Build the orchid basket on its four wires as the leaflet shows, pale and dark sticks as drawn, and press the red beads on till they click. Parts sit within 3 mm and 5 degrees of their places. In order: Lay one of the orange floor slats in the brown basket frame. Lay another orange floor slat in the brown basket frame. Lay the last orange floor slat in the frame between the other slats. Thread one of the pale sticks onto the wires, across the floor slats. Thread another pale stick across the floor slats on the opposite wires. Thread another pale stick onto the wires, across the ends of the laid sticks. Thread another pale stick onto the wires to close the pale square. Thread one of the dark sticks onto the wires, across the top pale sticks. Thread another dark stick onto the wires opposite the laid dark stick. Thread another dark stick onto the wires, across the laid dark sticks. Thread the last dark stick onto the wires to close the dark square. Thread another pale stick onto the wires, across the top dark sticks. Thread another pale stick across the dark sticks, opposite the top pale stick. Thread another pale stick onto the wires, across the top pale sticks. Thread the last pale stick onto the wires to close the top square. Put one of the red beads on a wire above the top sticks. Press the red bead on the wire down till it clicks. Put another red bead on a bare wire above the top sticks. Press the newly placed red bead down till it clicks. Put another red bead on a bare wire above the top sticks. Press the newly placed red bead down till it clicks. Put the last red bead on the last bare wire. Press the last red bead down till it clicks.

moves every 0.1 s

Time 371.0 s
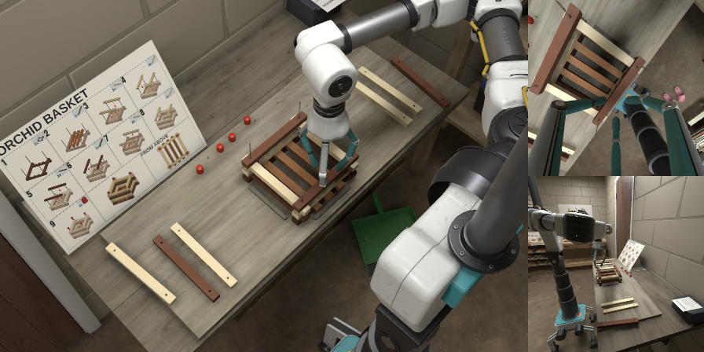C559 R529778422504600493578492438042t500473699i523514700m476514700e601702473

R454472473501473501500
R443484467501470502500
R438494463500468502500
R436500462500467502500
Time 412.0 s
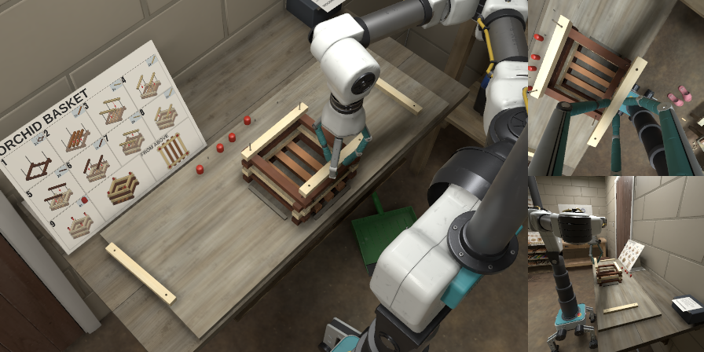C559 R535771421500600500571500429026t500482699i518510700m483510700e606703472

R499499500
R498500501500500499500
R496501503499500499500
R495502503
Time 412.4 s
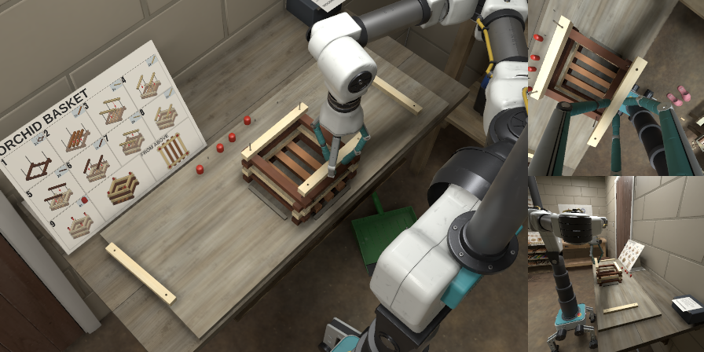C559 R534771422501600499571498429026t500482699i518510700m483510700e606703472

R495502504498501499500
R496501504498501498500e501498499
R496501504
R496502503
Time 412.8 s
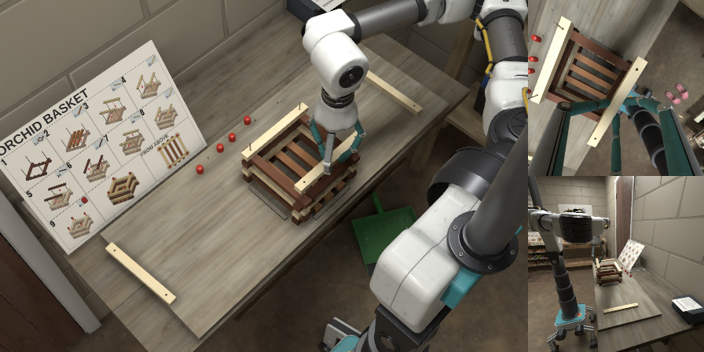C559 R533772424503600497570496429026t500482699i518510700m483510700e605703472

R498504500500500499500
R499505499
R500506498
R500506498
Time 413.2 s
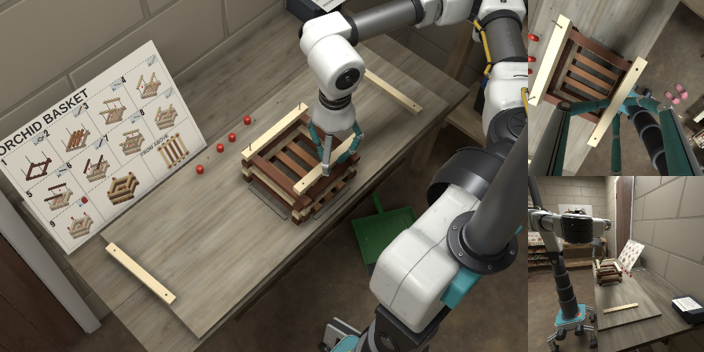C559 R532774424504600497570495429026t500482699i518510700m483510700e605704472

R500506498
R500504499
hold
hold
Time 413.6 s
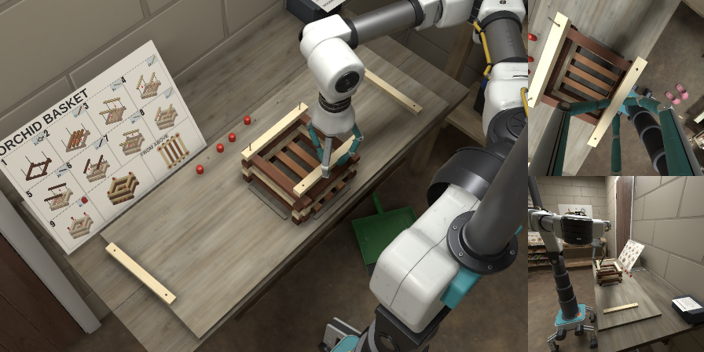C559 R532776424504600497570495429026t500482699i518510700m483510700e605705472

R500499498
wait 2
R500504498
R500509498
R500515498
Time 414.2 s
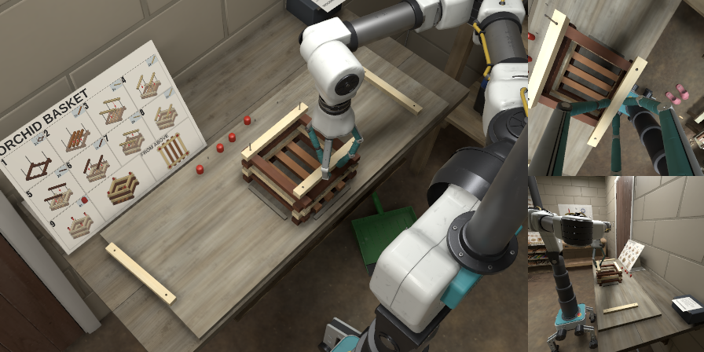C559 R532778424504600497570495429026t500482699i518510700m483510700e605705472

R500518499
R500516498
R499512499
R500506498
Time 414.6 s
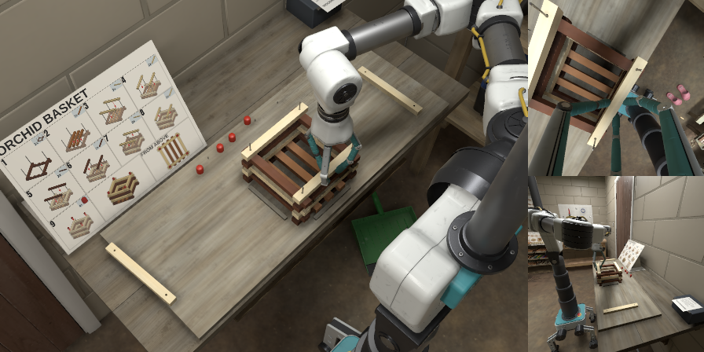C559 R532784424504600497570495429026t500482699i518510700m483510700e605708472

hold
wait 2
Rt500507498i499500500m500500499
Rt500501500i500500501m500500501
Rt500499500i501500500m499500500
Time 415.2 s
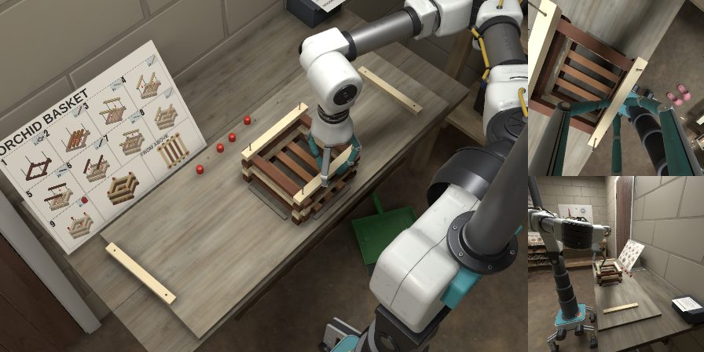C559 R532784424504600497570495429028t500482699i518512701m482512701e605709472

Rt500498500i502499499m499499500
R501498498t500498499i502500499m498500499
R501497497t500498500i503501500m497501500
R501491497t500493500i505502500m494502500
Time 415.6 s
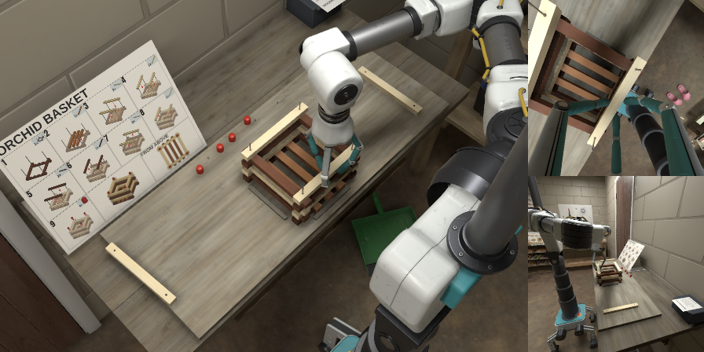C559 R533784424504600497570495429034t500478699i521512700m479512700e605708472

R501484498t500494501i504502500m496502500
R503472502500503500500
R506463508500507500500
R512464518500514500500
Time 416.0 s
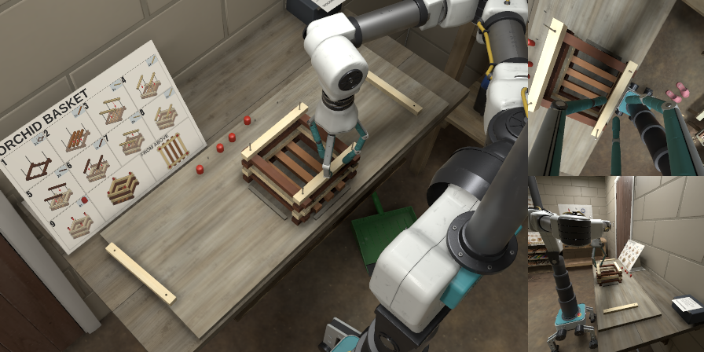C559 R534774426503600497566495425042t500473700i524514700m476514700e607705472

R517472529501519500500
R524486541501525500500e554486489
R529498551501529500500
R533509556501533500500
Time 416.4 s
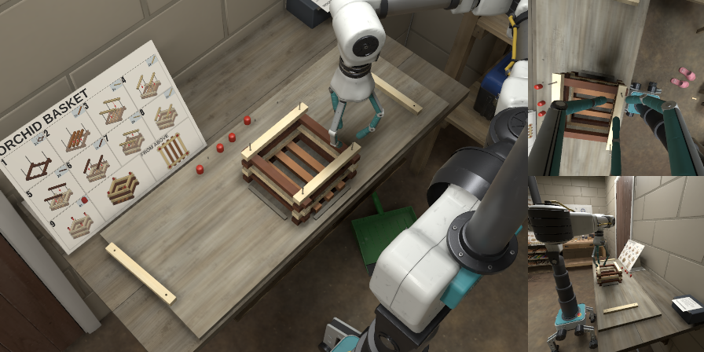C559 R543770442502600496539496408042t500473700i524514700m476514700e624700469

R534514558501534500500
R534516559502534500500
R534517559502534499500
R534517558502534499500
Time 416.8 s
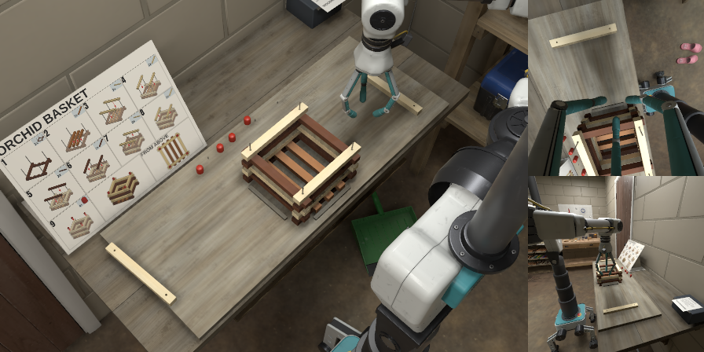C559 R555776464501600497497497400042t500473700i524514700m476514700e641699462

R534518558502534500500
R533520557502534500500
R533522556502534500500
R532527554502534499500
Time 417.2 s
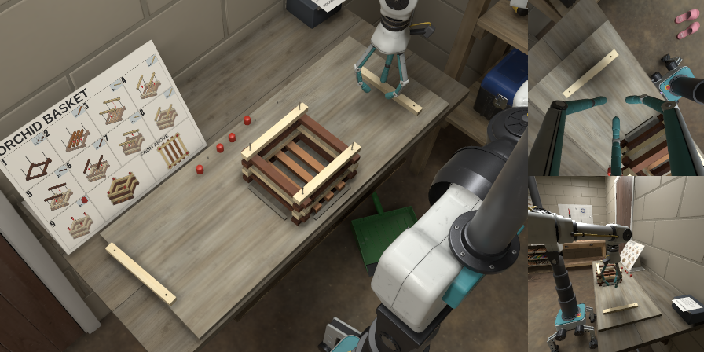C559 R567784485500600498456498410042t500473700i524514700m476514700e649699457

R530531551502532499500
R525535542502526500500
R518536531502518500500
R510531517502510500500
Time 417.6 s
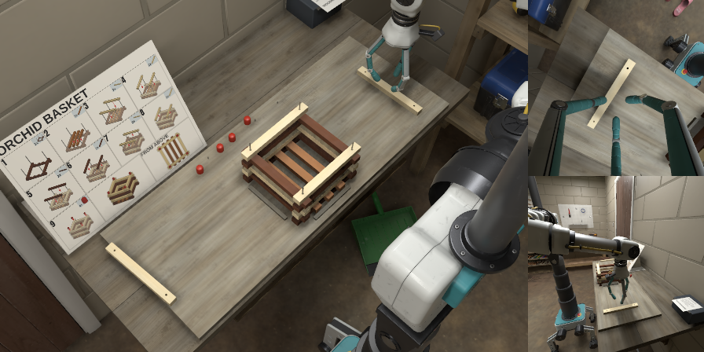C559 R575797500500600499431499428042t500473700i524514700m476514700e649700456

R504523507
R501513500
hold
hold
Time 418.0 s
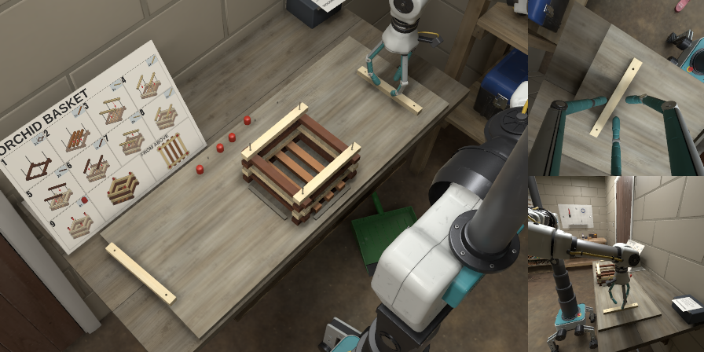C559 R576802502500600500429500429042t500473700i524514700m476514700e648702457

hold
R500505499
R500511499
R500515499
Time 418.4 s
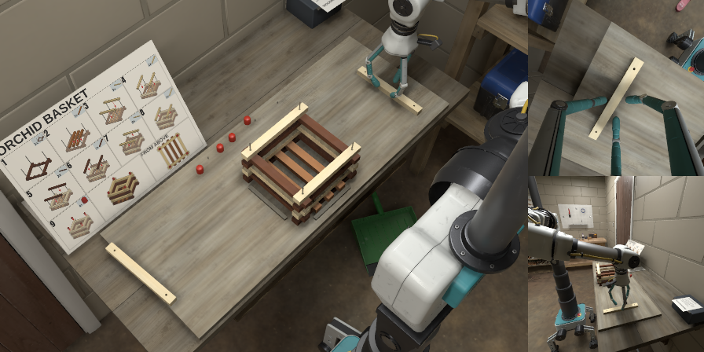C559 R576805502500600500429500429042t500473700i524514700m476514700e648702457

R500515498e496500503
R500510498e497499502
Re498501501
hold
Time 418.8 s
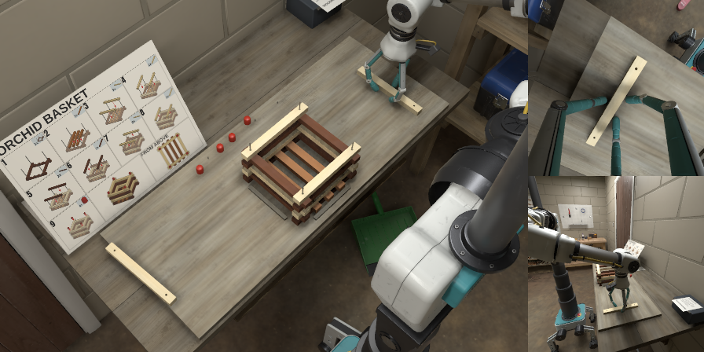C559 R576808502500600500429500429042t500473700i524514700m476514700e647703458

hold
hold
Rt500507501i493496500m507496500
Rt500511499
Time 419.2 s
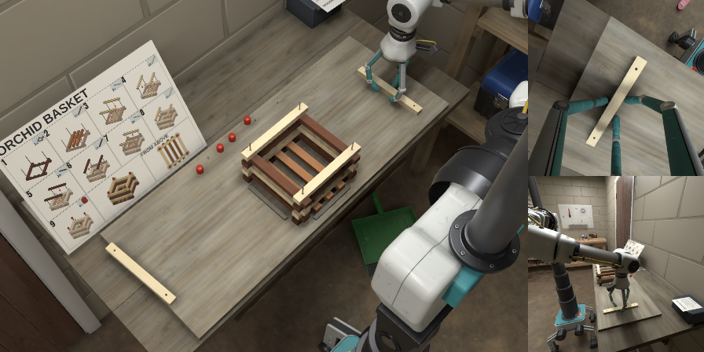C559 R576809502500600500429500429033t500478700i520511700m480512700e647703458

Rt500512498
Rt500514496
Rt500514495i498497499m502497498
Rt500514495i497495498m502494497
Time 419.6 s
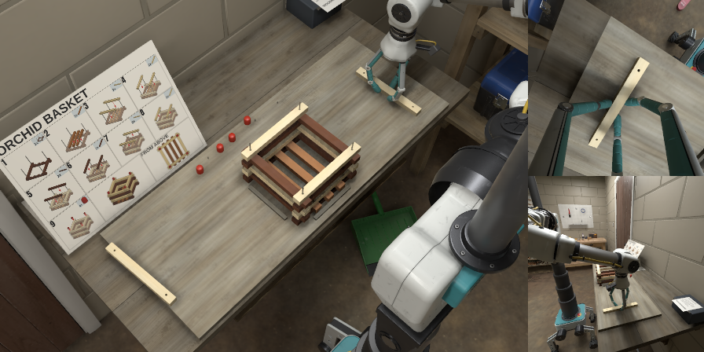C559 R576808502500600500429500429027t500486698i518514700m482514700e647703458

Rt500514495i496491498m502490497
Ri495487497m503487497
Ri494485497m505485498
Ri493485497
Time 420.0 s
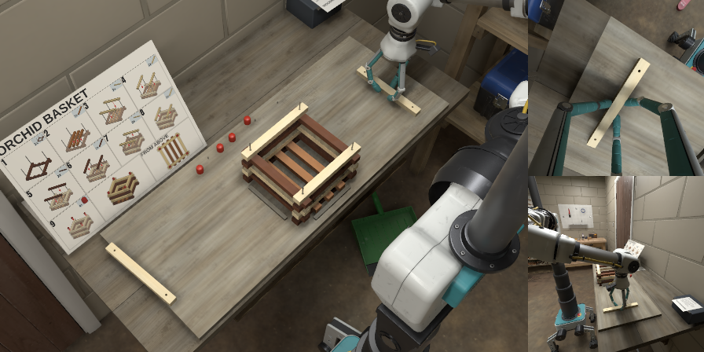C559 R576809502500600500429500429026t500484698i517512700m482512700e647703458

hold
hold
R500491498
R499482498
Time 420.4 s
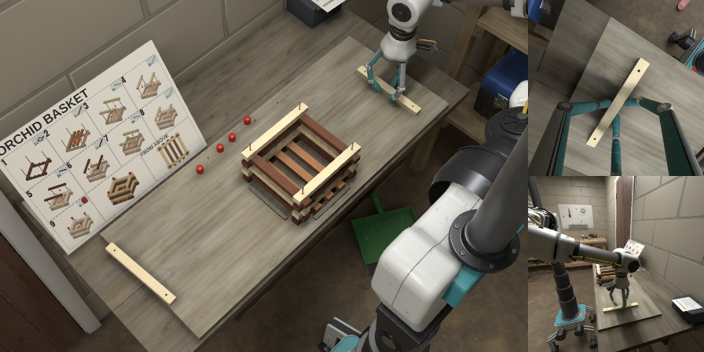C559 R576807502500600500429500429026t500484698i517512700m482511700e647703458

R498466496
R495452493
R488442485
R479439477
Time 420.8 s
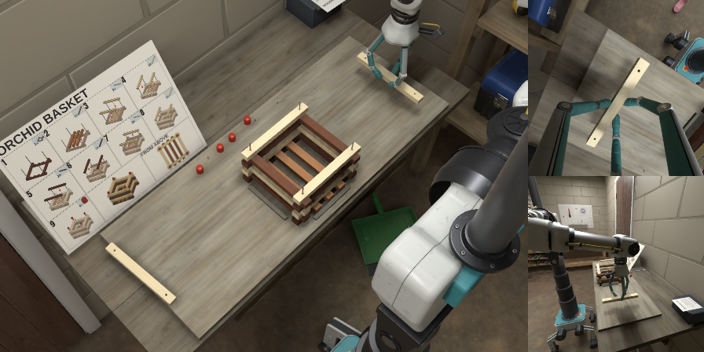C559 R573791499500600500429500429024t500484698i516511700m482511700e650700456

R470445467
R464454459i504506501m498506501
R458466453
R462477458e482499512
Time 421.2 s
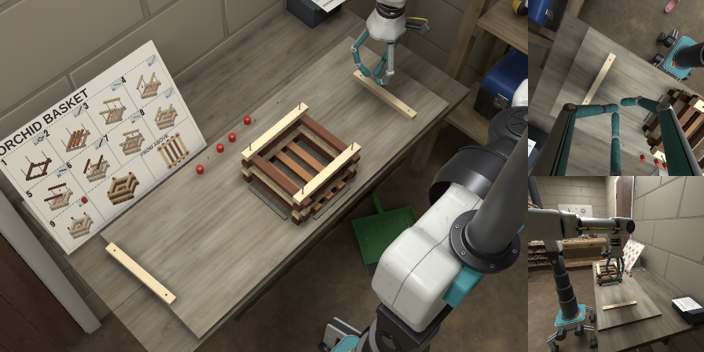C559 R560775484500600501429500429013t500499693i516509699m483509699e646698459

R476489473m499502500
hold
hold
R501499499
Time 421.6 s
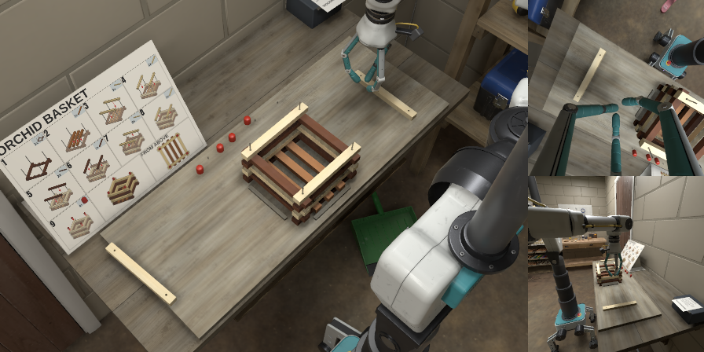C559 R556774480500600500429500429014t500499693i517510699m483510699e643698461

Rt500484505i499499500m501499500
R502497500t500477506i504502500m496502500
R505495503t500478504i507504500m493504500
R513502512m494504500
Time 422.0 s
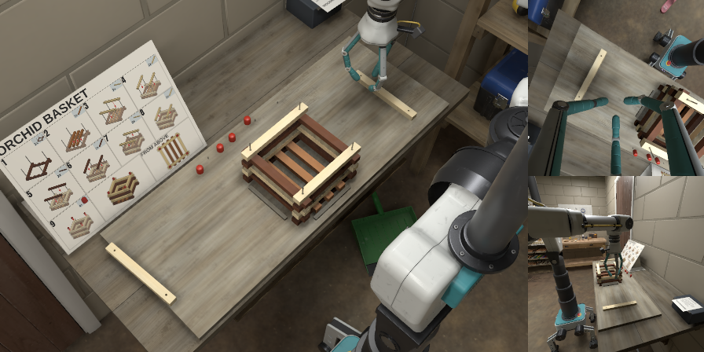C559 R557773481500600500429500429039t500474699i522513699m478513699e643698460

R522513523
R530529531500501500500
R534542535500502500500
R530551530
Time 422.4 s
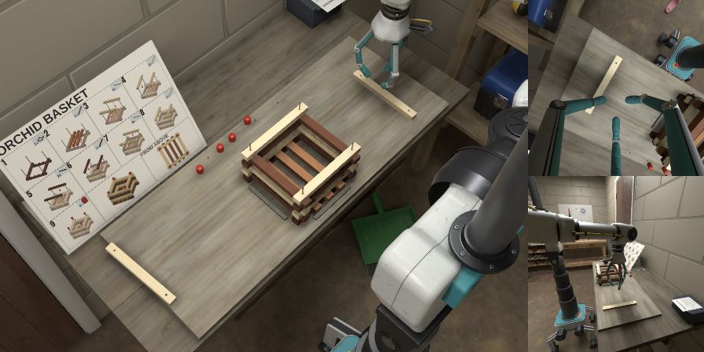C559 R567784493500600499428499430042t500472699i524514699m476514699e648699458

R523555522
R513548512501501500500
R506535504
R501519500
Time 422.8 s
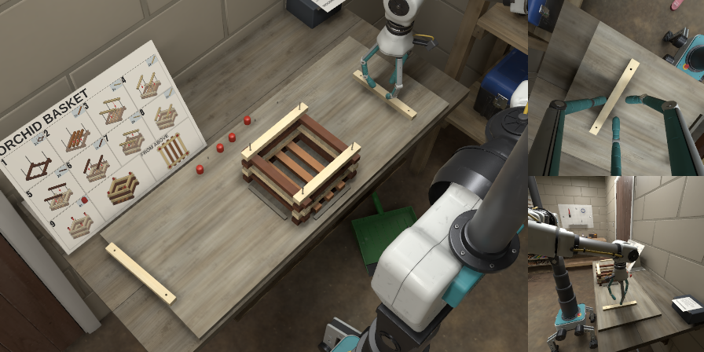C559 R572801497500600499428500431042t500472699i524514699m476514699e648701458

hold
hold
R500499498
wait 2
R500503499
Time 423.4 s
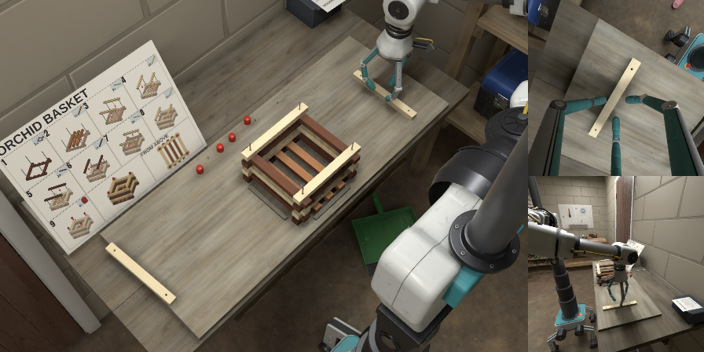C559 R572802497500600500428500431042t500472699i524514699m476514699e647702458

R500509500
R500514501
R500515501
R500511499
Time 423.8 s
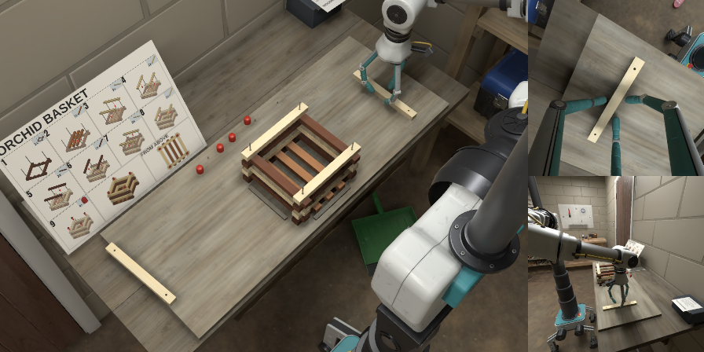C559 R572807498500600500428500431042t500472699i524514699m476514699e646703458

R500506498
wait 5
R500498499
hold
hold
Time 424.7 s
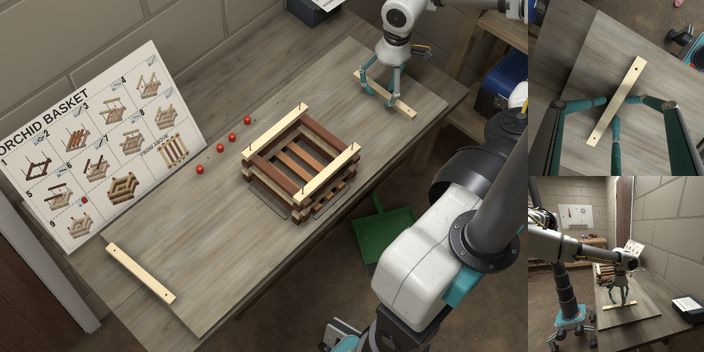C559 R572809498500600500428500431042t500472699i524514699m476514699e646704458

R500498498t500503500i495497500m505497500
Rt500508500i493496500m507496500
Rt500510499m505497500
Rt500510498
